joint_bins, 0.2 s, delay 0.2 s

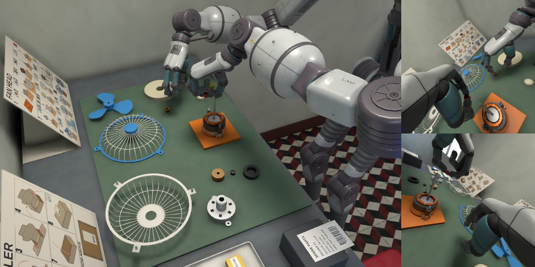R joints 18 33 0 106 63 -69 -34, 626 -297 104, 15 15 -98, 71 67 21, 40, tips 21 28 153, 33 88 155, 9 88 155. L joints 85 27 -93 115 37 -72 71, 590 -110 184, 1 0 -100, -91 41 -1, 2, tips 25 -42 133, 27 -73 135, 9 -55 79. Torso joints 549. Base. Camera 943 701 844, -28 -68 -68, -92 40 -2

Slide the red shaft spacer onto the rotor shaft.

128 128 128 128 128 128 128 86 128 128 128 128 128 128 128 128 128 127 128 128 129 128 129 127 0 128 128 128 128 128 128 128 128 128 128 128 128 128
